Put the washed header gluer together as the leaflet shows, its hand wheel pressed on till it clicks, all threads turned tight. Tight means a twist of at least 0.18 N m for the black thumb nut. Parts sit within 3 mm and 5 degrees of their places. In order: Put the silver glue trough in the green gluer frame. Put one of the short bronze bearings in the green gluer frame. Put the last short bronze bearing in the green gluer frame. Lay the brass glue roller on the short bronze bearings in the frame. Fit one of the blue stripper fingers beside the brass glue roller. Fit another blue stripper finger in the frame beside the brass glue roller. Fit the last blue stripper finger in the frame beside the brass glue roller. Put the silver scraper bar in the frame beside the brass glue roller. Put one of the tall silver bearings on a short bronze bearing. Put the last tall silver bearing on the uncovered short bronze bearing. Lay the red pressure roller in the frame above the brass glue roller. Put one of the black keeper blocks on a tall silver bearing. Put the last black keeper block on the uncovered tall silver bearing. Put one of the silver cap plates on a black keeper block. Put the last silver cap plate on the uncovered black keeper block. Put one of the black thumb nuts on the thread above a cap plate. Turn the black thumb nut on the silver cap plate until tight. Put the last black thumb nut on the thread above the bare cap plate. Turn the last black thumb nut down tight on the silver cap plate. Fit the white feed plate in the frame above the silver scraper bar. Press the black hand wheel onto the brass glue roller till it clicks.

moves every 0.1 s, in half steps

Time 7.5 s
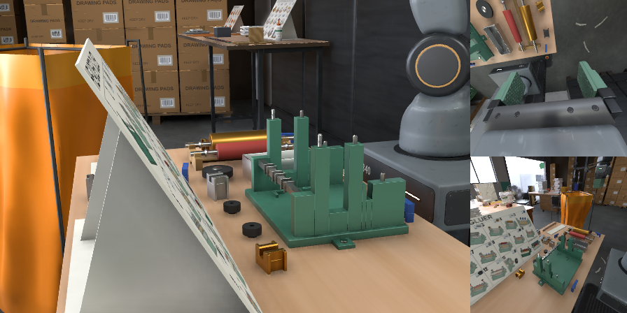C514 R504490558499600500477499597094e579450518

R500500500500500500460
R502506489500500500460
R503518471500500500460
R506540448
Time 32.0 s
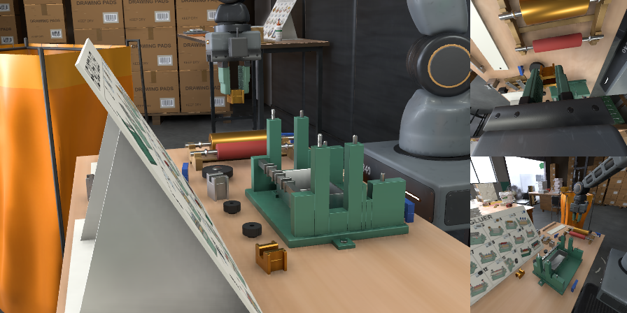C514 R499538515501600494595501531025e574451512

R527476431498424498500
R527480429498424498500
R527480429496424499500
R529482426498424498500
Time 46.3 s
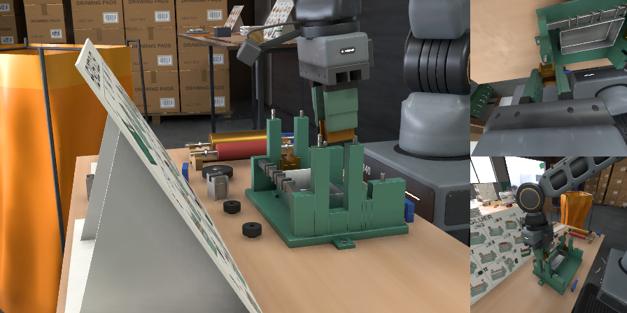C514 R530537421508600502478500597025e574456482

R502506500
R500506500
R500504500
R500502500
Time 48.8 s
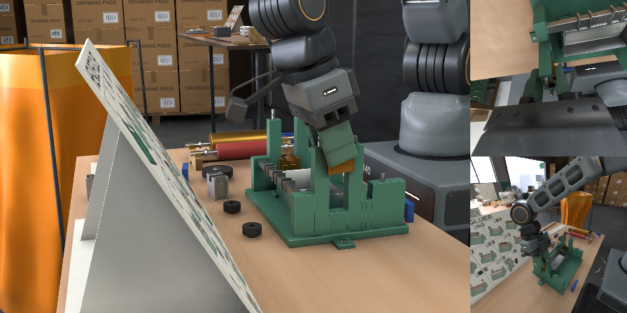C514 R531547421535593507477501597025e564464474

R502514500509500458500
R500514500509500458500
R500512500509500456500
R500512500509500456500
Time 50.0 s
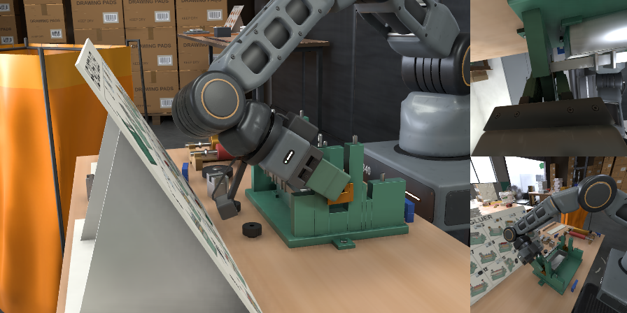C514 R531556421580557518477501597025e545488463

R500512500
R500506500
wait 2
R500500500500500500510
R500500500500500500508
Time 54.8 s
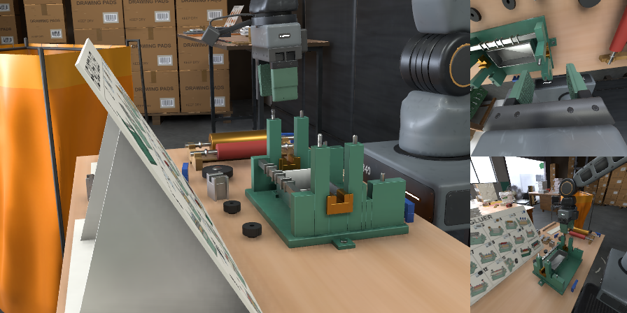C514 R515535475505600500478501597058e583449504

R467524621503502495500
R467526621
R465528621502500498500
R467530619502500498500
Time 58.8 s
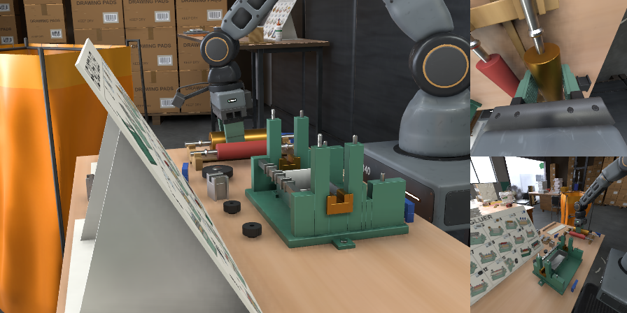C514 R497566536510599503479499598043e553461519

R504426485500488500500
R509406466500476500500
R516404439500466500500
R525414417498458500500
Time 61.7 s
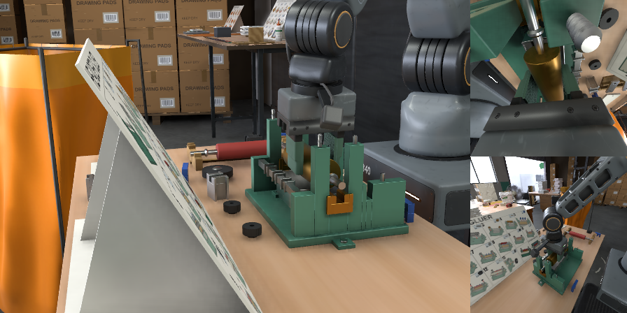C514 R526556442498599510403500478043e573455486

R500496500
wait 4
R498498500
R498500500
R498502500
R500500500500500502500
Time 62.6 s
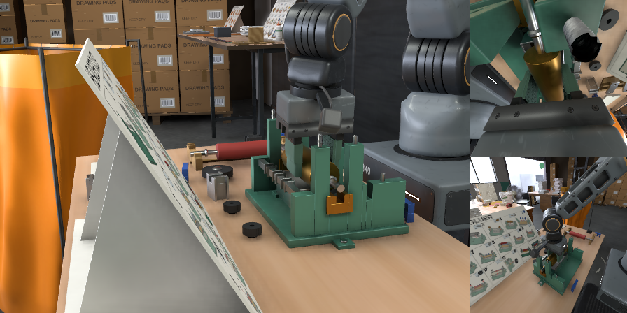C514 R526557442498599510403500477043e572455485

R500500500
R500500500
R500502502
R502504502
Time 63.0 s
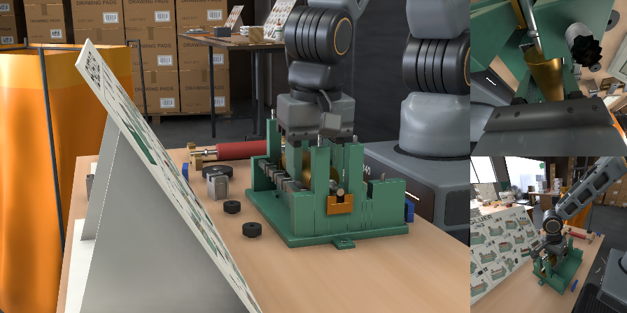C514 R525558442497599510403499477043e572456485

R502504502
R500504500
R500506500
R500504500
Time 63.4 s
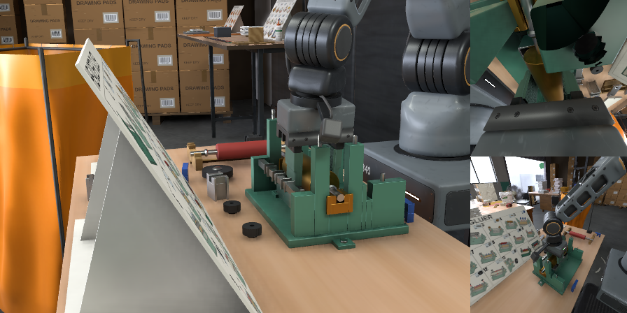C514 R526561442497599510403499477043e571456484

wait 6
R500500500500500500510
R500500500500500500507
hold
hold
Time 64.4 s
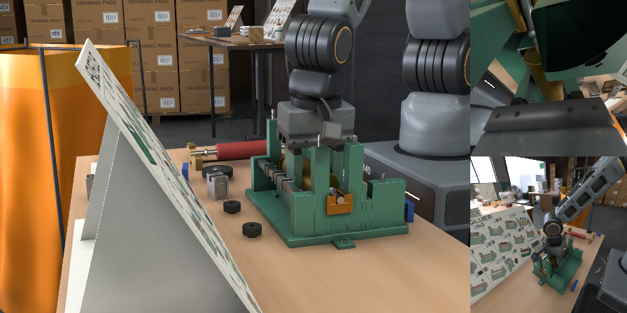C514 R526561442497599510403499477048e571456484

hold
hold
hold
hold
R500476500
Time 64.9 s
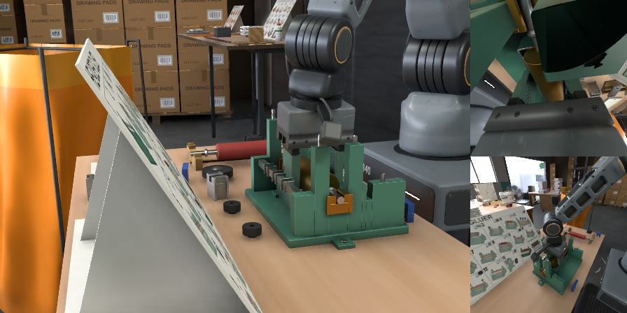C514 R526561442497599510403499477050e571456484

R500452502500500500478
R501432508498506500500
R501424518498514498500
R502426548500524498500
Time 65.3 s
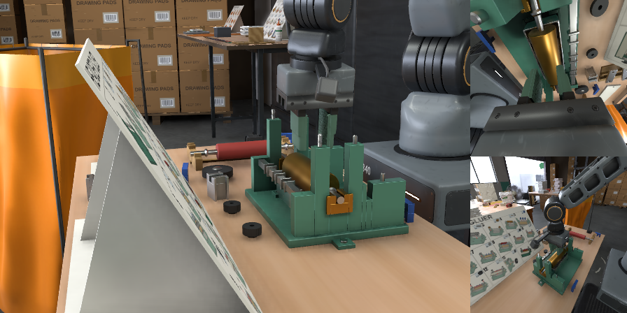C514 R526546445498600509401499484028e577453490

R505436580500534500500
R507456604498542500500
R507472616498548500500
R506486623498552500500
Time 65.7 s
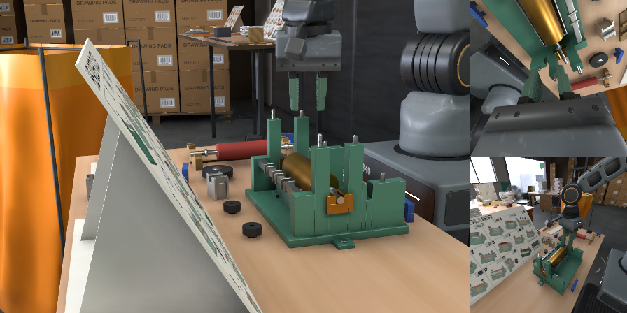C514 R527537467500600507401499516028e587449504

R508494624498554500500
R508502624498556500500
R508508624498560500500
R506514623498560500500
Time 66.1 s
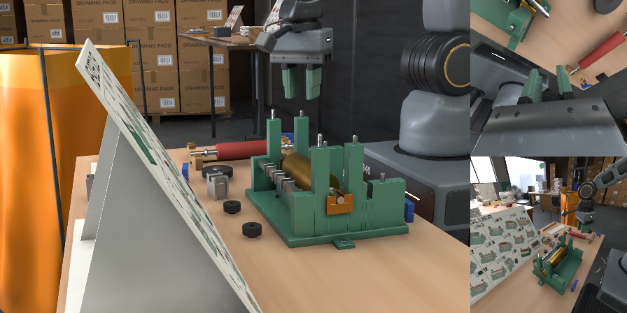C514 R528538493503600503416500555028e598448510

R506516623500562502500
R506520623500560502500
R508526622500560502500
R505530621500558502500
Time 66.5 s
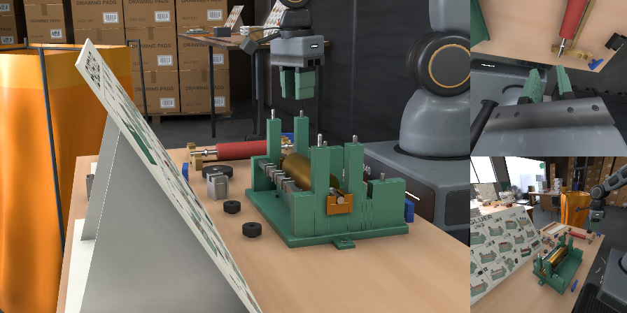C514 R529542519502600501447501585028e600448509

R505534621500556502500
R505540619500552502500
R506548614502548502500
R507554604502544502500
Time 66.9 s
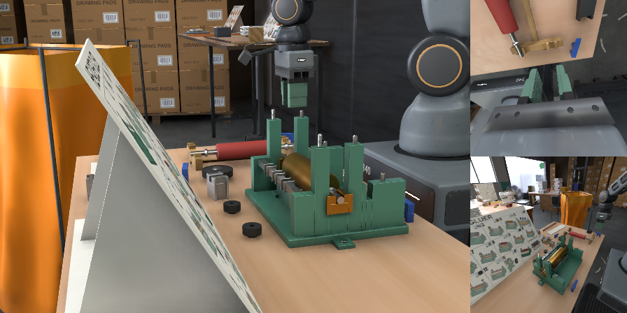C514 R530551543501600499482501598028e590449512

R504558588502536502500
R502556561502526502500
R502548534502516502500
R502528514502508502500
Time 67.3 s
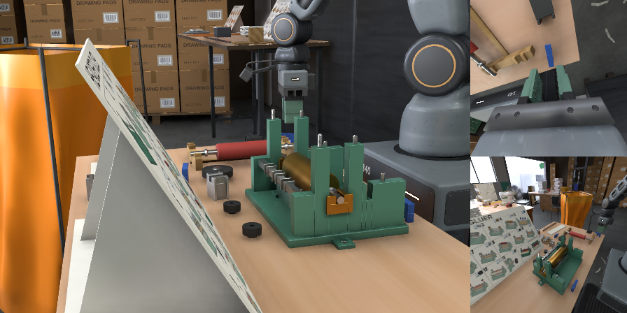C514 R530562554500600499499501600028e579451520

R501510504
hold
hold
hold
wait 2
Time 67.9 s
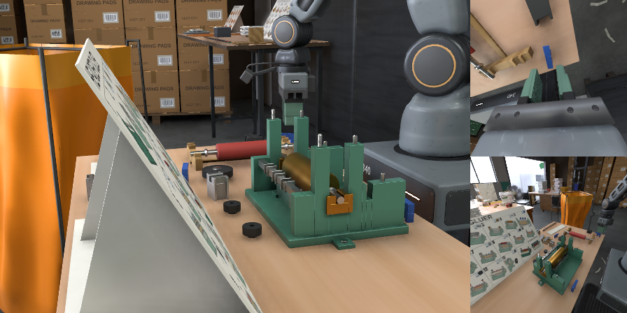C514 R530562555499600500499500600028e578451521

R498510502
R499522504
R497530505502500500500
R498532502
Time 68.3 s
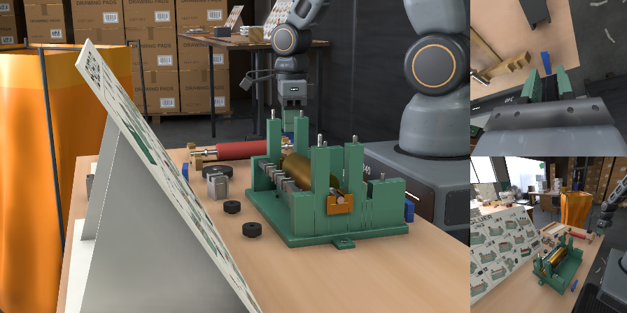C514 R530567555500600501499499600028e575452523

R498524500
R500516500
R500508500
hold
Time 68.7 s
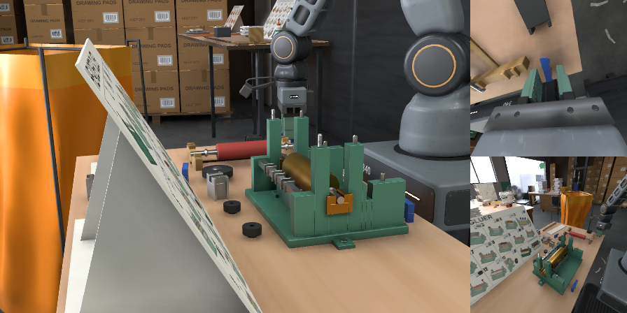C514 R530570555500600501499499600028e572453525

hold
R500498500500502500472
hold
R500500500500500500500
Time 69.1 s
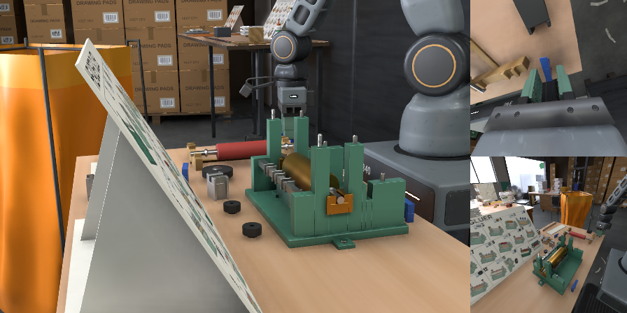C514 R530570555500600501500499600028e573453525

hold
hold
hold
hold
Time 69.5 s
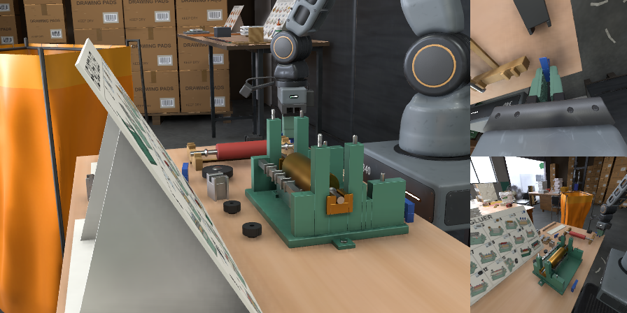C514 R530570555500600501500499600009e572453525

hold
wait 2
R500482498
R499462492
R499446470
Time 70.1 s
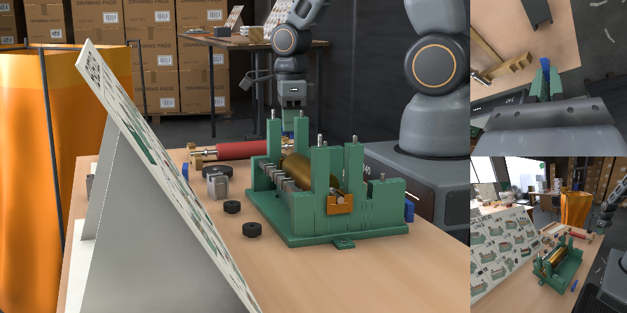C514 R530565554499600501500499600009e575452523

R497440444
R495436418
R494436402
R493440392
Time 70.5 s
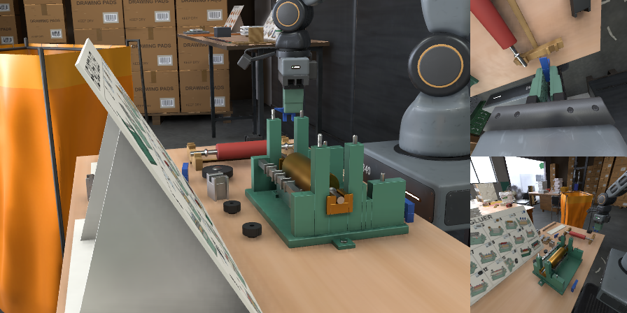C514 R529551536499600502500498600009e589449512

R490446390500496498500
R489452394498480498500
R490460400498462500500
R490468412498444500500
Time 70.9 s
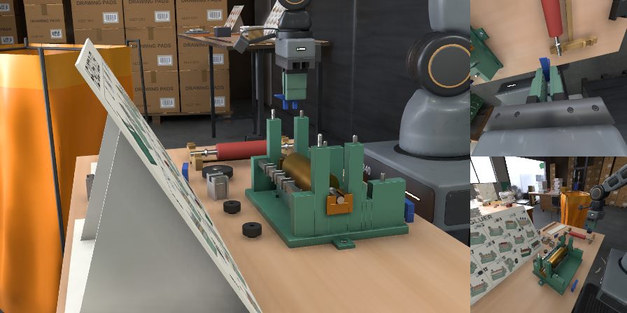C514 R527541514499600502481498598009e599448509

R490474425498430498500
R491478433498422498500
R492480437498422500500
R492484438498422500500
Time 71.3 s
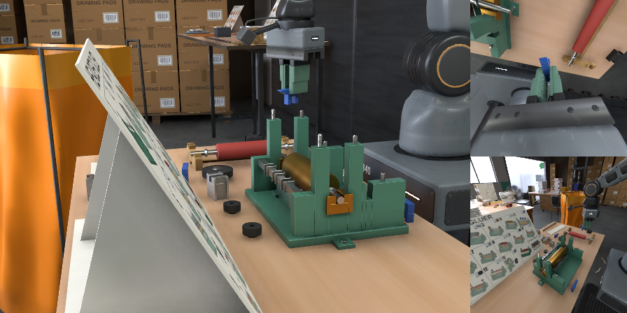C514 R526537500499600501432498574009e601448510

R489486443498422500500
R489488445500422498500
R491488447500422498500
R491490447498422500500
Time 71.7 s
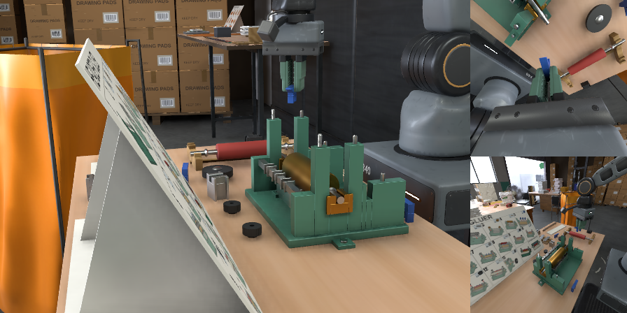C514 R524534488499600501403499524009e598448510

R489492447498422500500
R489494447500424500500
R489496447500424500500
R489498447498424500500
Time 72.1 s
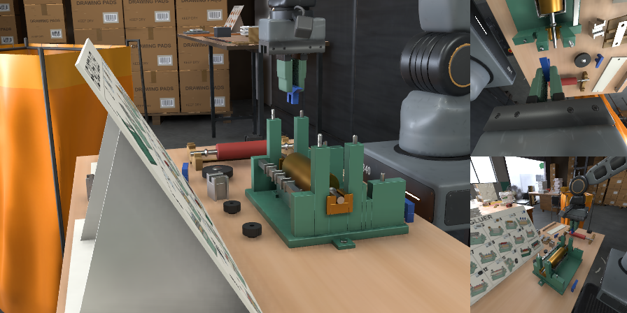C514 R522533477499600501405499468009e593448508

R488500449498424498500
R485504448500422498500
R483508448500422500500
R481512446498424500500
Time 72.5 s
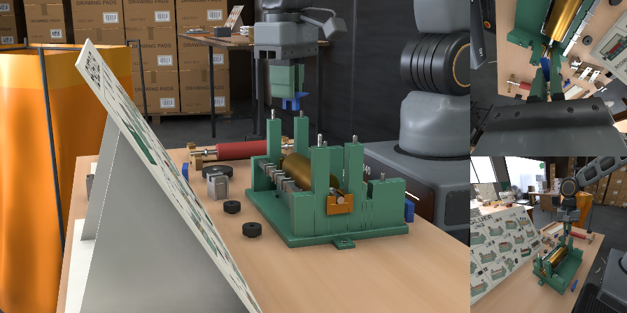C514 R519534466499600500437500422009e586449505

R481516448498424500500
R478526449500424500500
R474536452500424500500
R471548458498424500500
